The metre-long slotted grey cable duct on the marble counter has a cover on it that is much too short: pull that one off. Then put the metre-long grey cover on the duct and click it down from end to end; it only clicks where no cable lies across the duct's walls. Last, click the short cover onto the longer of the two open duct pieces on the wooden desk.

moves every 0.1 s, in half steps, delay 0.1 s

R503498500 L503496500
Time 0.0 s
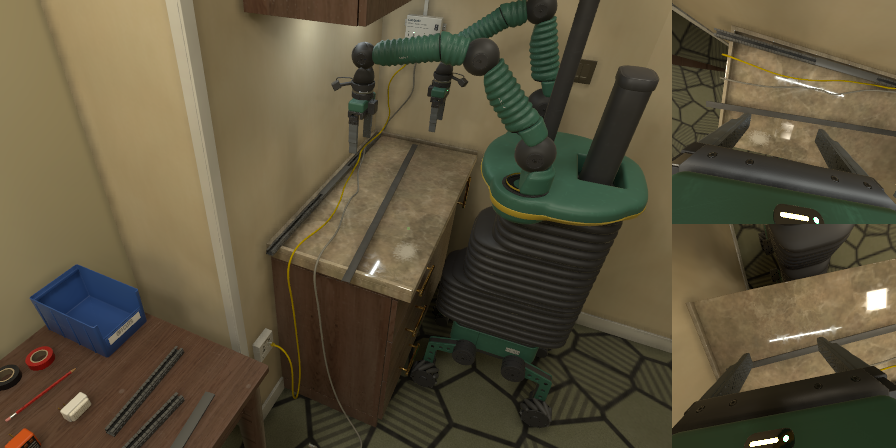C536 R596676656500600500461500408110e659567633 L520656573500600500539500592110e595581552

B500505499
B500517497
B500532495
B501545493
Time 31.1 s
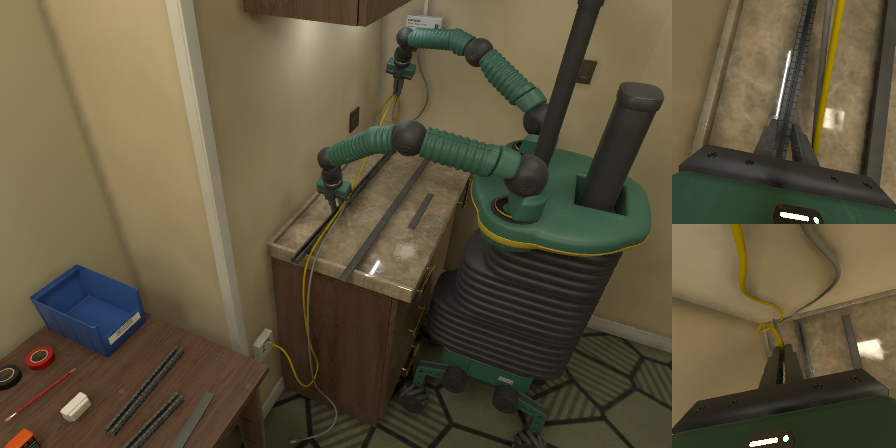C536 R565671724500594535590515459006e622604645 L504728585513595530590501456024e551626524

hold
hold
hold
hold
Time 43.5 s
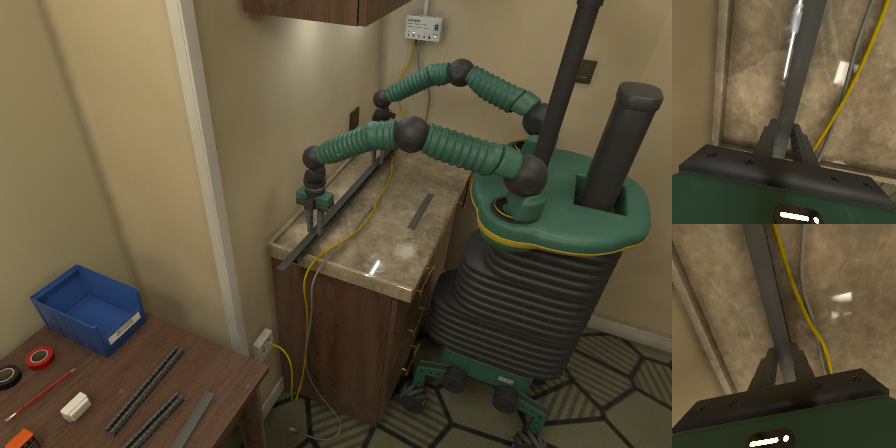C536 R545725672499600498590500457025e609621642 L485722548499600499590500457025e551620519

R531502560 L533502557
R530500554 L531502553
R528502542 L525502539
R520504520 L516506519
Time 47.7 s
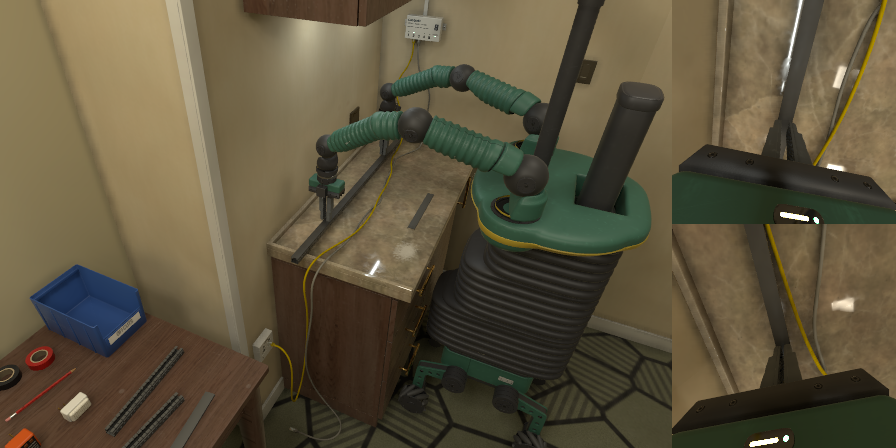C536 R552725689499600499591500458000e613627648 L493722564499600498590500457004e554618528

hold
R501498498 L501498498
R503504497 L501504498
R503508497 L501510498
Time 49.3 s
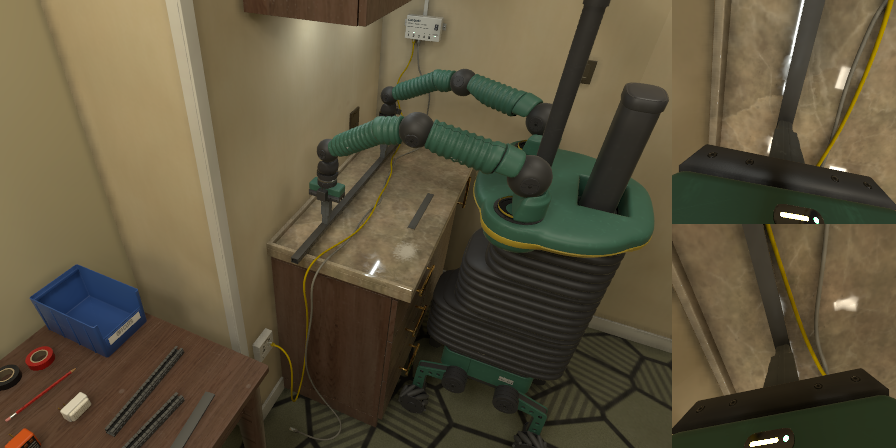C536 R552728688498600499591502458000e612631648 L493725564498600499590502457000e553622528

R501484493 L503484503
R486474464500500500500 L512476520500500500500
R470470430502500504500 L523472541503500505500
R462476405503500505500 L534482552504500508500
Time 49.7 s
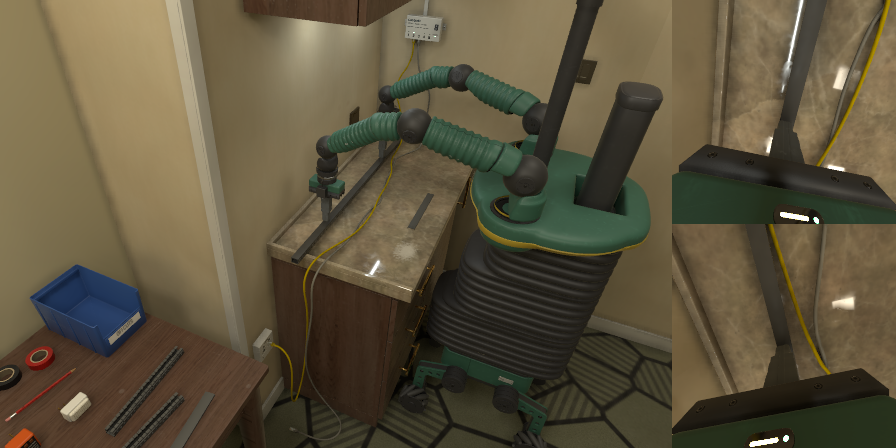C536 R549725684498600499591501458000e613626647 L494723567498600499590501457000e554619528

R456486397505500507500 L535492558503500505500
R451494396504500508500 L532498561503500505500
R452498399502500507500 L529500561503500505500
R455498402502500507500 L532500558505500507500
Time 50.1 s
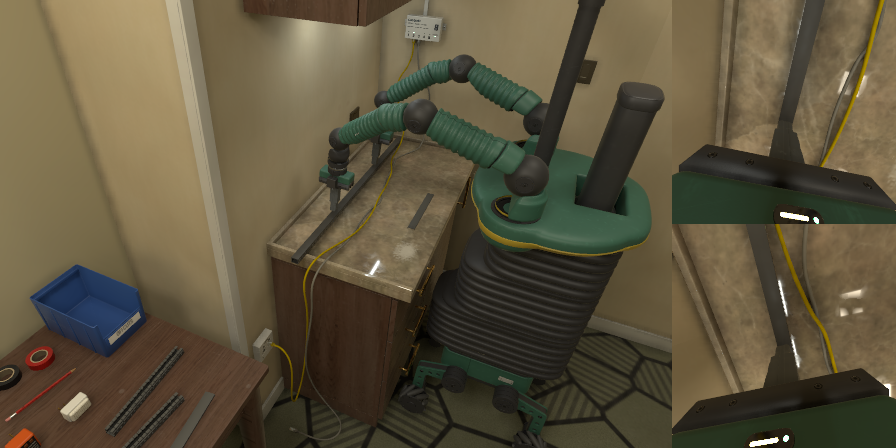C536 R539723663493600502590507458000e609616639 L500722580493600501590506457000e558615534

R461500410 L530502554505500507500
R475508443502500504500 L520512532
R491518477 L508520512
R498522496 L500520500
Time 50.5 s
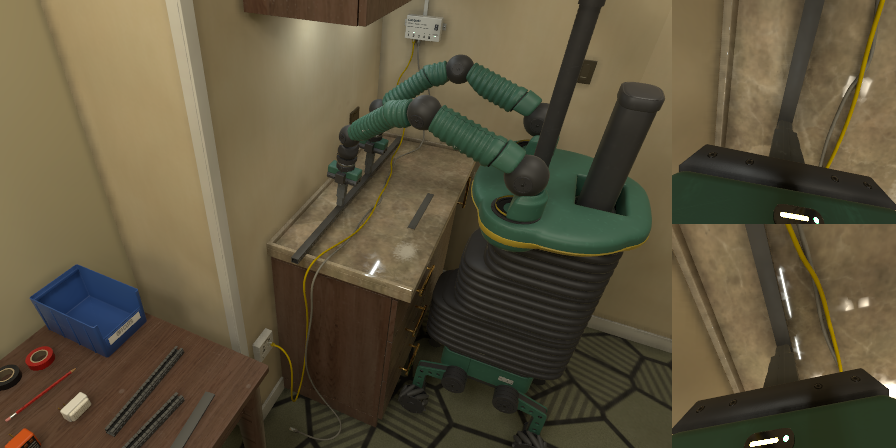C536 R533725648490599504590510458000e604614630 L505724589490599503590510458000e561615540

R501518498 L501518498
R501516498 L501516498
R501522498 L501522498
hold
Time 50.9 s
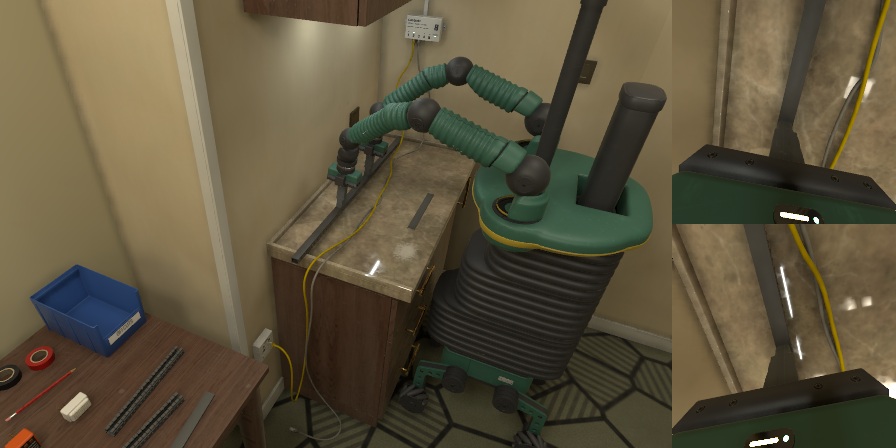C536 R532727648489599504590511458000e603616630 L505725589489599503590511458000e560617541

R501522498
hold
hold
R501514498 L501514498
R500506500 L498506499498500499500
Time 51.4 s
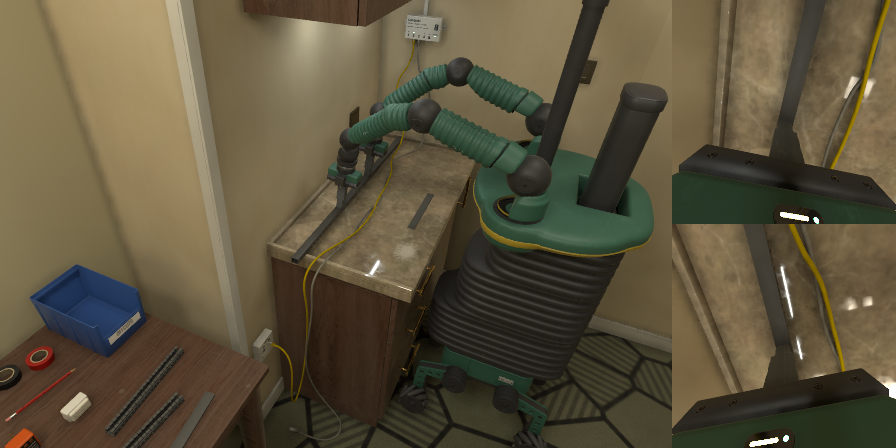C536 R532727648489599504590512458000e603616630 L505725589489599504590511458000e560618541

R484502507502500504500 L485502506502500507500
R465500517507500514500 L467500514506500515500
R454500524510500519500 L456500521510500519500
R451500524510498522500 L452500523510500519500
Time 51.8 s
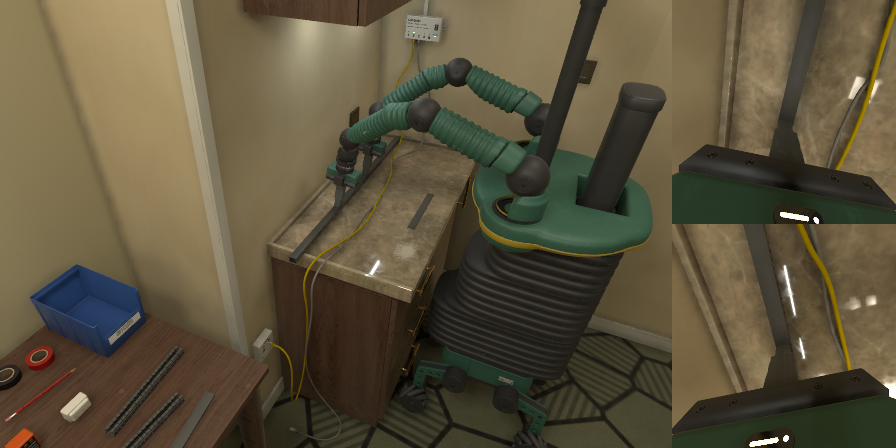C536 R529726649486599505589515458000e603616630 L502725590485599505589516458000e561617541

R451500524510498522500 L454500521509498521500
R451500524510498522500 L452498523510498522500
R450498526510500522500 L452498523510500522500
R454498524509500521500 L458498519509500521500
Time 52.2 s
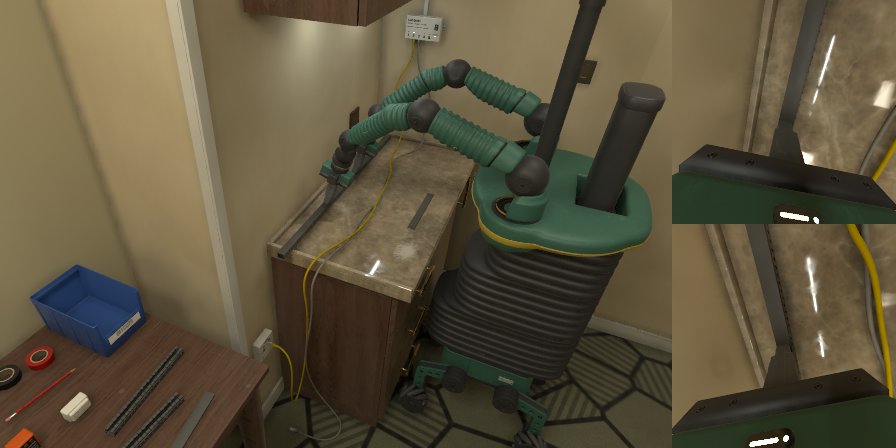C536 R519726654471595512586531460000e602618630 L492725595471595511586531460000e561618543

R472498515 L474498512507500514500
R489500507503500505500
L498500499
hold
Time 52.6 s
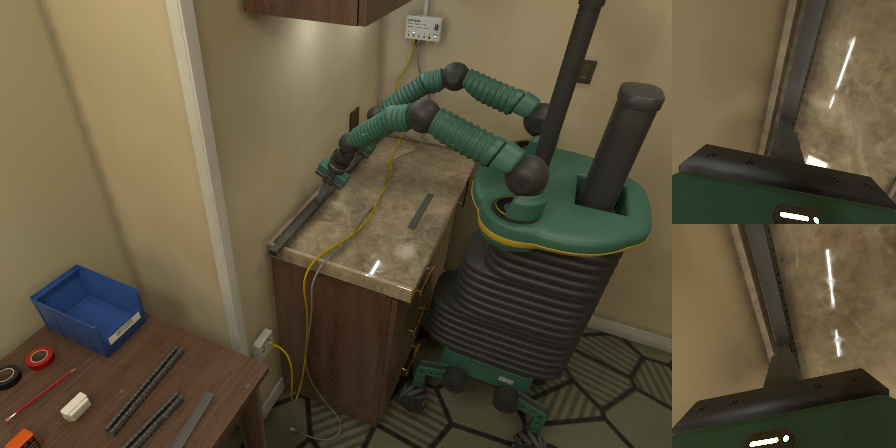C536 R512726657463591515583540462000e601619629 L486724598462591516583541462000e562619545

hold
hold
R503474500 L503474497
R510450498498500499510 L510450498498500499510
R540442492498500496508 L537446497497500497508
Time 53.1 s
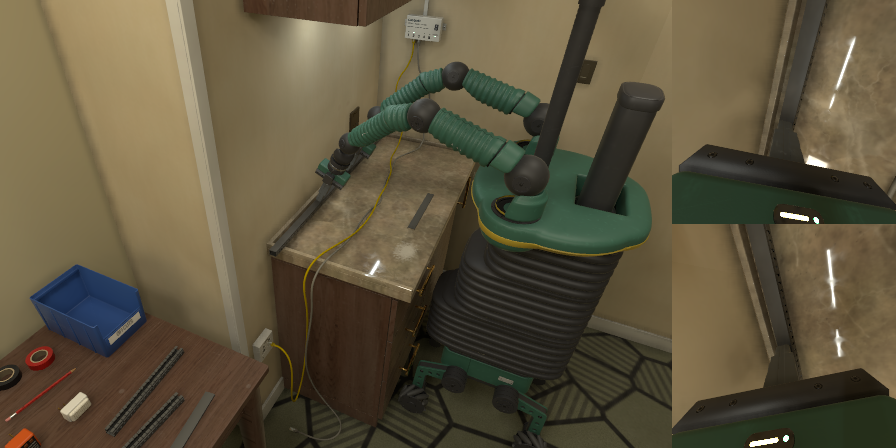C536 R512725657462591516583541462000e601618629 L486723598462591515583541462000e562618544

R577454483496500492506 L570462494494498495511
R599464482496500489500 L592478494491498492500
R606474480495500488504 L600488496489498491515
R608480481495500488500 L599492494488500493500
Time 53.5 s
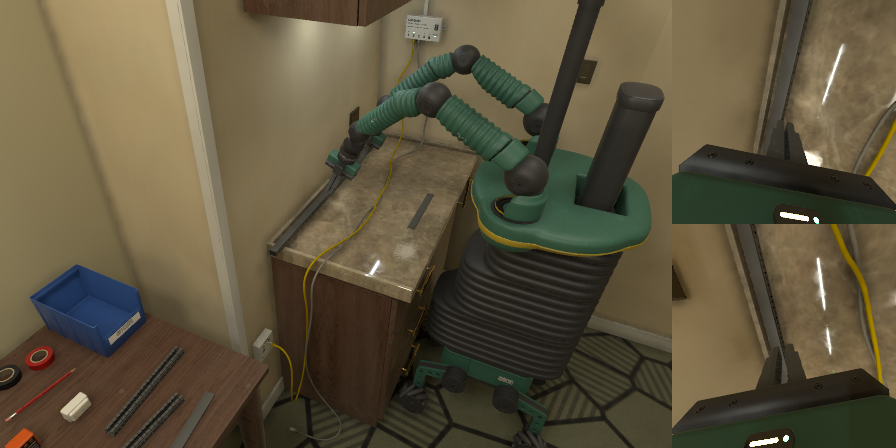C536 R525715655466593514585536461010e608603629 L498715597465593512584537461010e569606545

R607480478493500486505 L599492494489500491505
R607478478493500486500 L599492494489498491500
R610478478493500486504 L600492493489498491504
R610480478494500485500 L600492493489498491500
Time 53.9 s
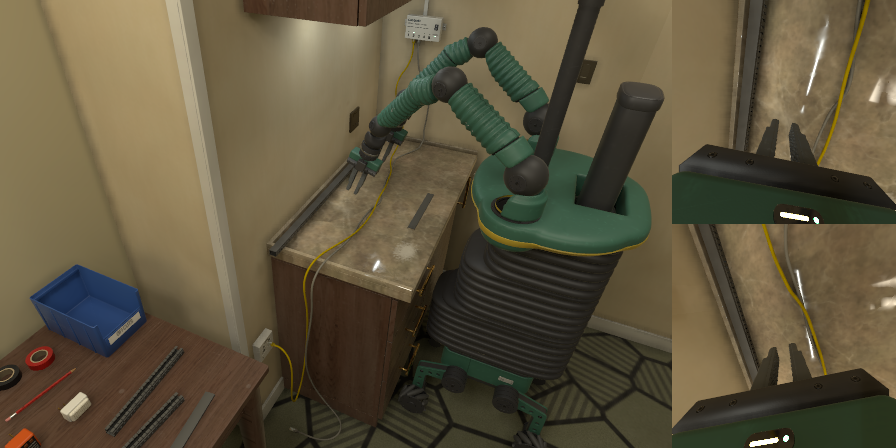C536 R547711651474596511587528460020e619590628 L518714597470595505587529459020e578597548

R607480478494500485505 L602492494489500491504
R607478478493500486500 L599492494489500491500
R607478478493500486504 L599492494489498491505
R607478478495500488500 L600492493489498491500e520486501
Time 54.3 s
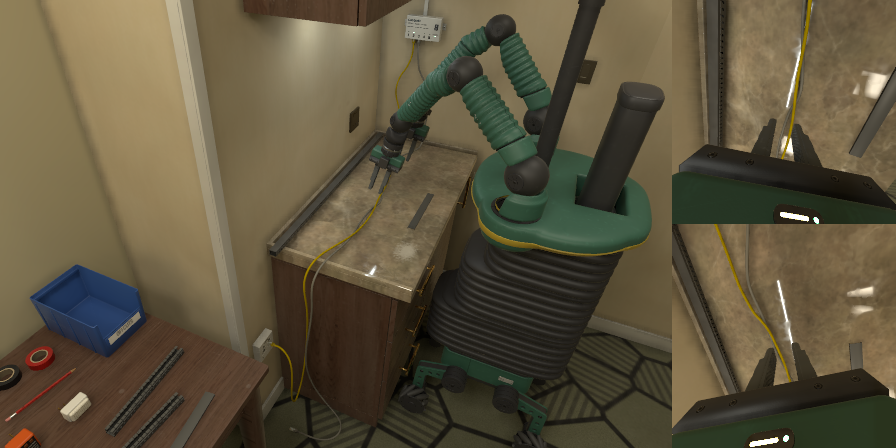C536 R570707647483598507589518459029e631581627 L539712596476597498588521458028e587591551

R607478478495500488505 L600492493489498491505e509490495
R606478477494500485500 L597492493491498489500e502492494
R606478477494500485504 L597492493491500489504e501496496
R606478477493500486500 L597490493489500491500e501498498
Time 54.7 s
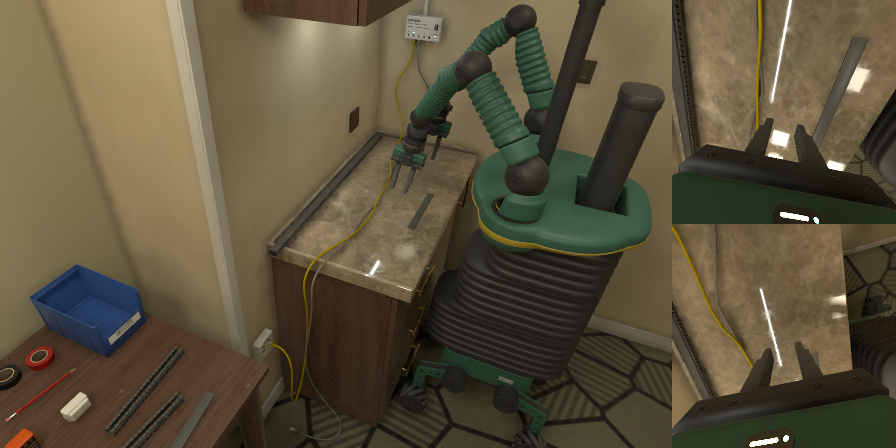C536 R592703644492600504590509458038e643573622 L560711595482598490590513458038e591588550

R602478478493500486500 L593492492491498492500e497502500
R565484484 L559494495494498495500e494504500
R525494492
R503498497
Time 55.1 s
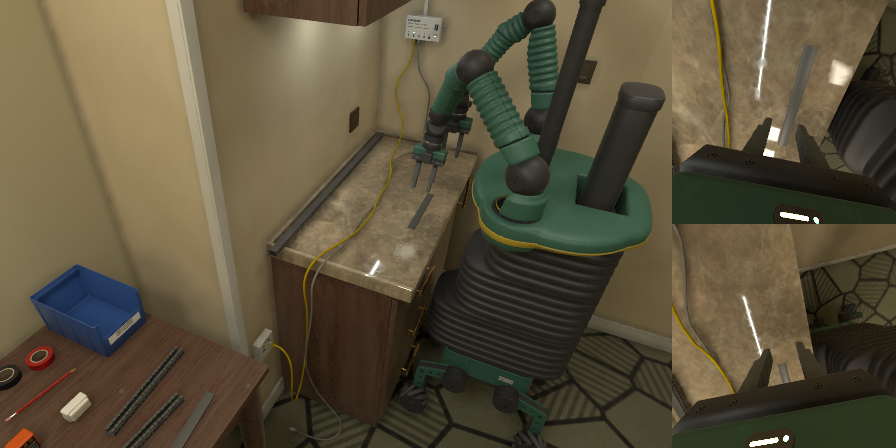C536 R611699640499600501591501458042e652568615 L578710595486598484590506458042e592588550

L498498499
hold
L503496497
hold
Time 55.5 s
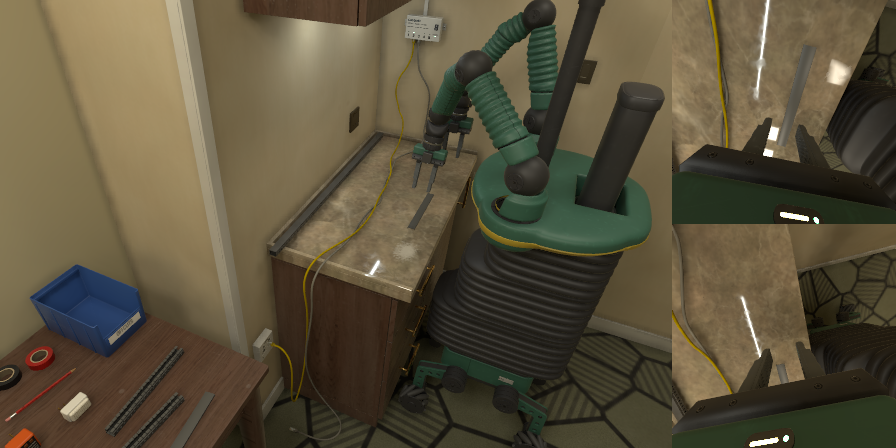C536 R611699640500600500591500458042e652568616 L578710595487598484591505458042e591588550

hold
L500498497
hold
hold
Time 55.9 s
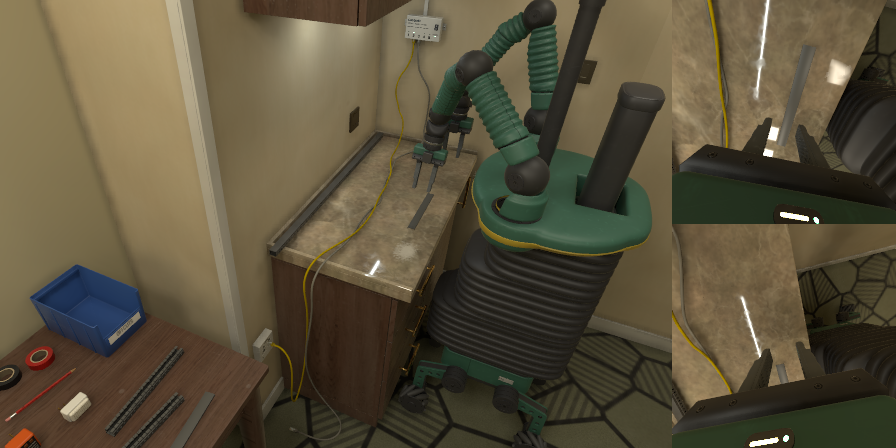C536 R611699640500600500591500458042e652568616 L578710595487598484591505458042e591588550

L508530496509502492500
L512562495517502486497
L514578493521500484500
L512574495521500484500
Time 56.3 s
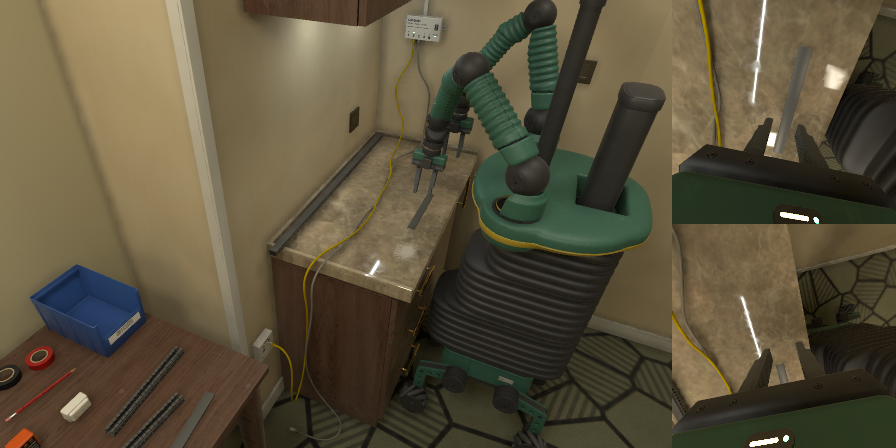C536 R611699640500600500591500458042e652568616 L579716594492599489590503457039e588590550

L508558496515500489500
L505540497508500494500
L504528498
L501522498
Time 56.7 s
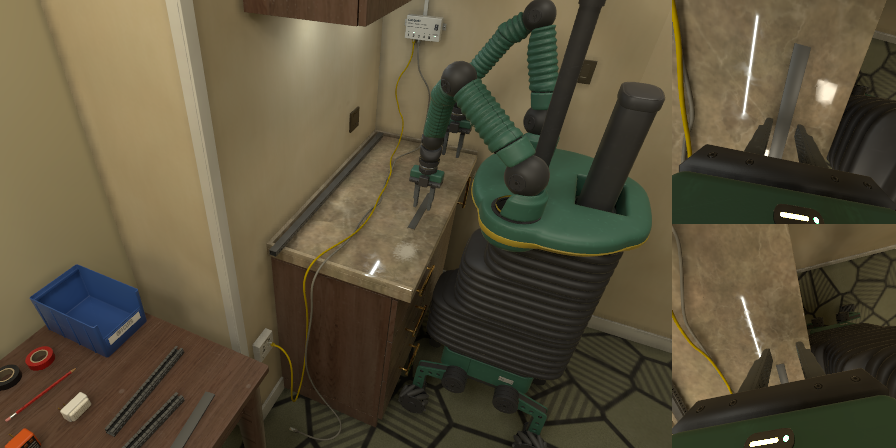C536 R611699640500600500591500458042e652568616 L581730594500600499591500458039e582596551

L500512500
hold
hold
L501496496502500501461
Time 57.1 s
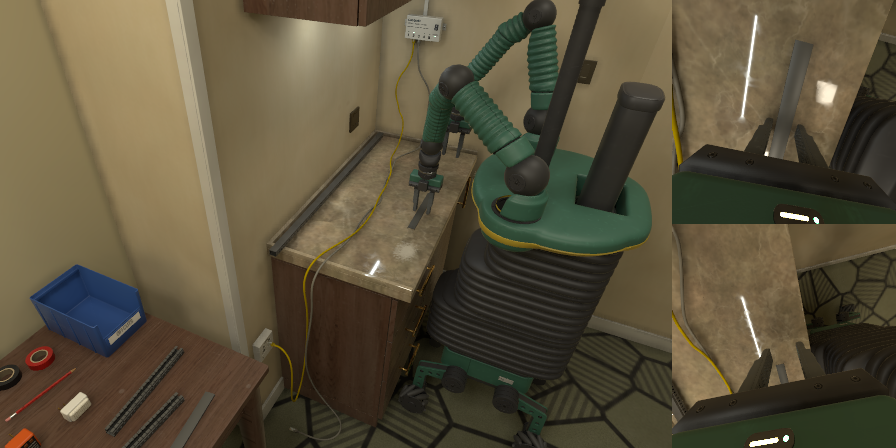C536 R611699640500600500591500458042e652568616 L581733594500600500591500458039e582598553

hold
L501498498
L501498498
hold
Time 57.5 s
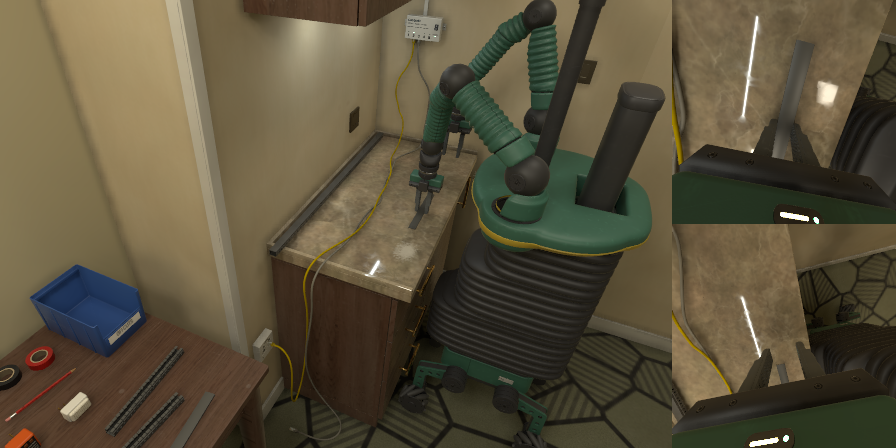C536 R611699640500600500591500458042e652568616 L581733594500600500591500458025e582598553

hold
hold
L500466497
L495434496
L476426485498500499500
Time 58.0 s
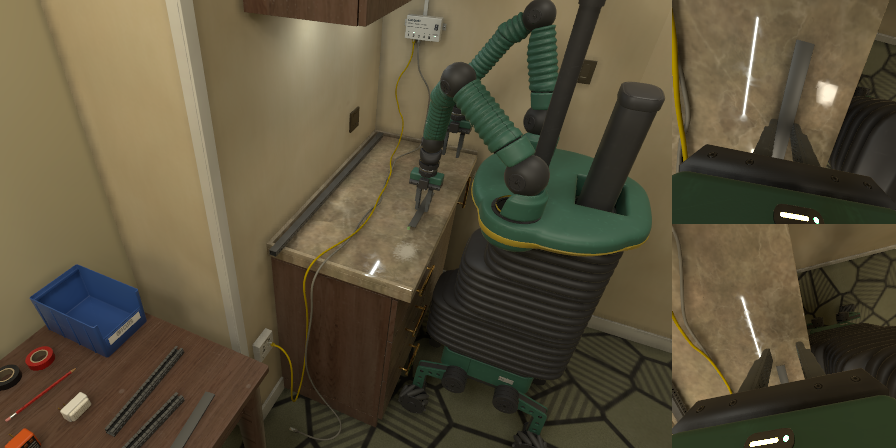C536 R611699640500600500591500458042e652568616 L580729594499600501591501458025e583596552

L452440470497500500500
L427462459497500500500
L412480452496498502500
L406488447496498502500
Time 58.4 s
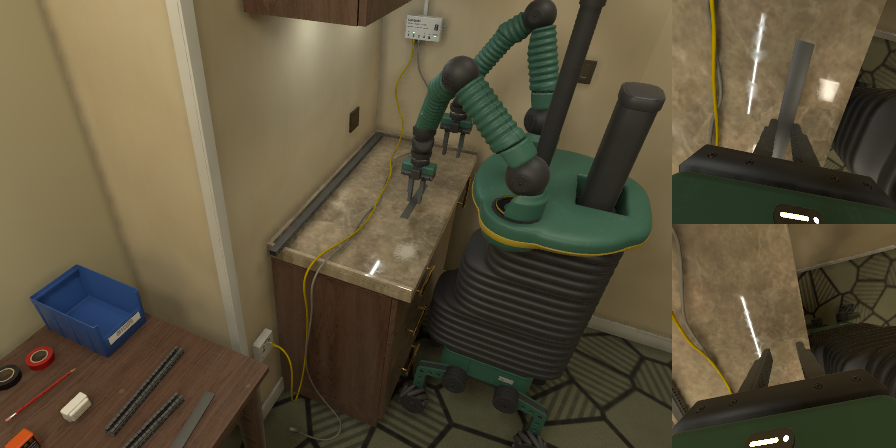C536 R611699640500600500591500458042e652568616 L569718588499600499591500458025e580589541

L406490447496498502500
L406490447496498502500
L408490448496498502500
L408490448496498505500
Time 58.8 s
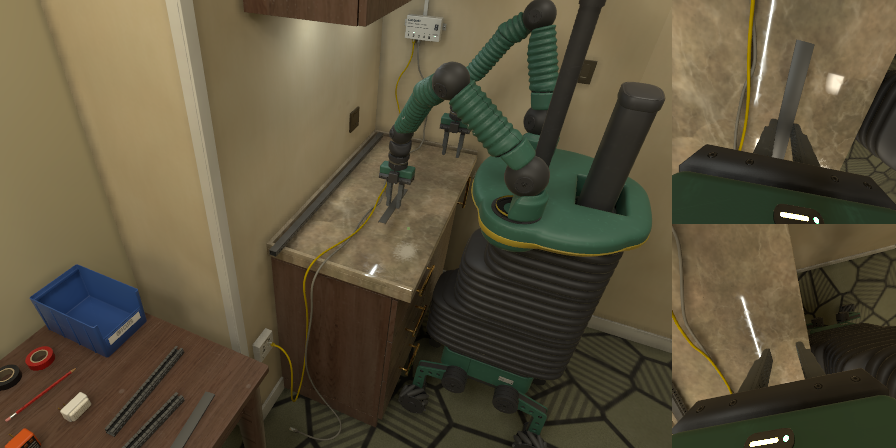C536 R611699640500600500591500458042e652568616 L549717577499600496591499459025e573590533

L406490447496498505500
L406490447496498502500
L406490447496498502500
L408490448497498503500
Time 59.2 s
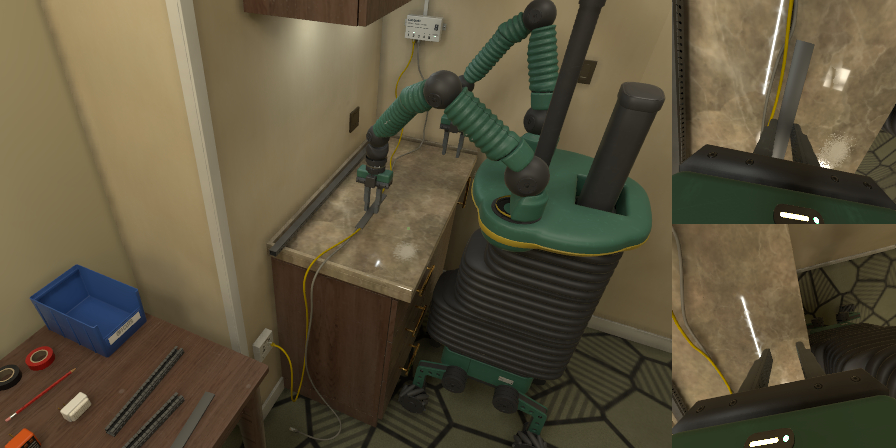C536 R611699640500600500591500458042e652568616 L529715566498600493592499461025e567594525

L415490452496498505500
L446492468
hold
hold
